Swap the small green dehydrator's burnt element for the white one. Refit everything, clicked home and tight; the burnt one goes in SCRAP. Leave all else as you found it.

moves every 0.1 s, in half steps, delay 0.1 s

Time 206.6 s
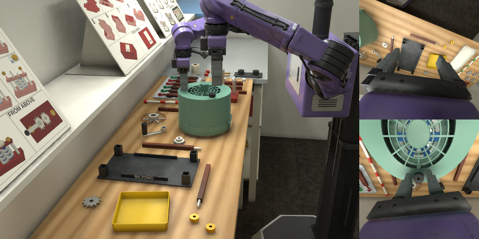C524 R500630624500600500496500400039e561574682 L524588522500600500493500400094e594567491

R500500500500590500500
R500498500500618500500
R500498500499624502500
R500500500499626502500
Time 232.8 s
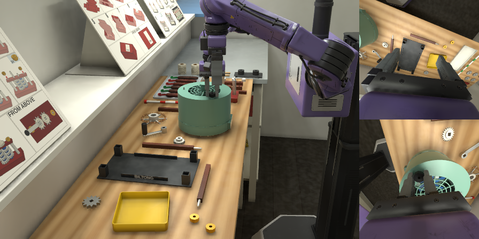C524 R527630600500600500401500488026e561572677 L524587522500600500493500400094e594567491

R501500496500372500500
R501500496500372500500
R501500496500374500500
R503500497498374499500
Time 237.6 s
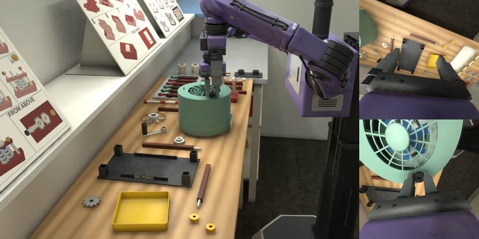C524 R527630600500600500597500524026e559577678 L524588522500600500493500400094e594567491

R500498500500376500500
R500498500500374500500
R500498500500374500500
R500498500500374500500
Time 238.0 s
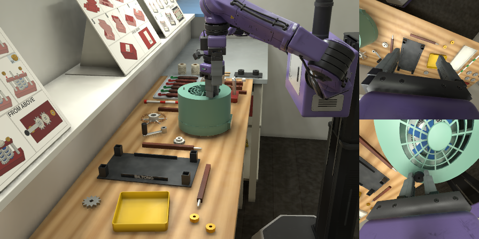C524 R527630600500600500548500588026e559575677 L524587522500600500493500400094e594567491

R500498500500374500500
R498498499500374500500
R498498499500374500500
R498498499500374500500
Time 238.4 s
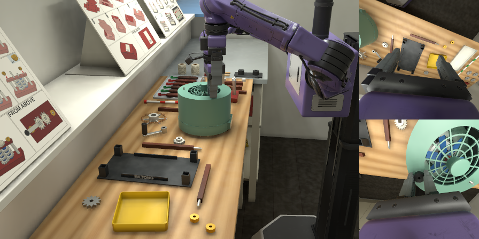C524 R527630600500600500467500594026e560574677 L524587522500600500493500400094e594567491

R498498499500374500500
R499498497500374500500
R499498497500374500500
R499498497500374500500
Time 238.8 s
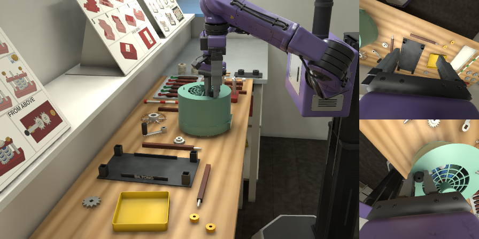C524 R527630600500600500408500539026e560573677 L524587522500600500493500400094e594567491

R499498497500374500500
R501498498499374502500
R501498498499374502500
R501498498500374500500
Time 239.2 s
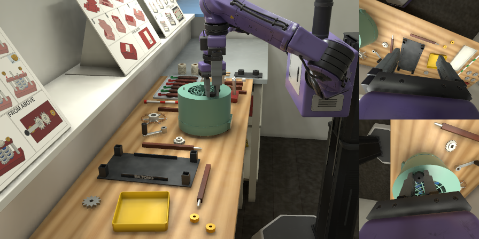C524 R527630600500600500409500458026e561572677 L523588522500600500493500400094e594567491

R501498498500372500500
R501498498500372500500
R501498498500374500500
R501498498498374499500
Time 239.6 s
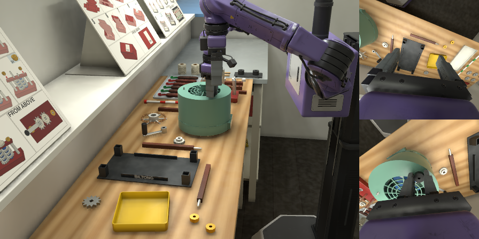C524 R527630600500600501471500404026e561571676 L523588522500600500493500400094e594567491

R501498498498374499500
R503498499500398500500
R503498499500444500500
hold
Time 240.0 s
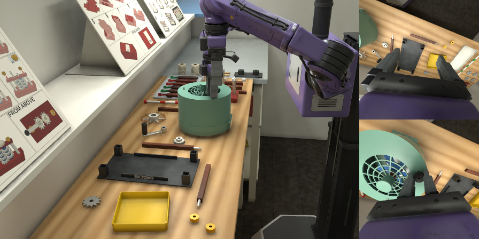C524 R527630600500600500536500407026e561570676 L523588522500600500493500400094e594567491

hold
hold
R503498499498500499513
hold
hold
